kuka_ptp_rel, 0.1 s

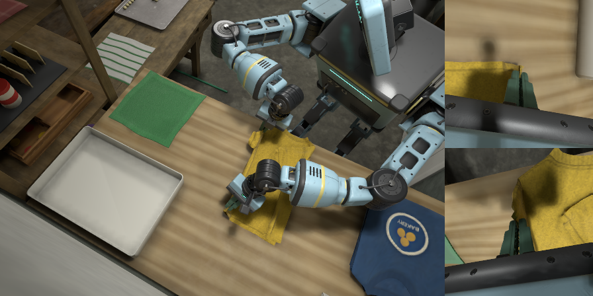R joints 124 30 -90 122 88 -101 69, 412 -126 80, 8 -20 -98, -37 90 -21, 4. L joints 119 9 -90 64 72 -65 -112, 699 4 61, 43 -18 -88, 11 -96 24, 3. Torso joints 340. Base. Camera 931 161 991, -34 -32 -89, -74 67 4

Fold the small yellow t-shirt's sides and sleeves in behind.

R: PTP_REL {A1 2.54, A2 -3.74, A3 -1.15, A4 -1.05, A5 1.99, A6 -0.36, A7 2.91}
R: GRIP(0.8)
L: PTP_REL {A1 0.28, A2 2.97, A3 0.80, A4 3.61, A5 0.16, A6 0.88, A7 0.34}
L: GRIP(1.4)
SET_torso({t1 -6.2})
